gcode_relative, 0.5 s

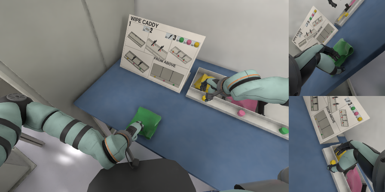R 403 -309 134, 0 0 -100, 99 -11 0, 44, tips 13 11 105, 20 68 105, 5 68 105. L 298 -4 30, 15 -10 -98, -81 55 -17, 28, tips 13 -19 104, 20 -60 105, 5 -60 105. Base. Camera 113 -10 577, 57 -7 -82, -11 -99 1

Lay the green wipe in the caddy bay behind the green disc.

T1 G91 G1 X-1.9 Y86.2 Z-11.9 A-0.2 B0.3 C-3.7 S43.7
T2 G91 G1 X23.1 Y15.3 Z52.8 A2.0 B2.3 C-6.2 S28.4
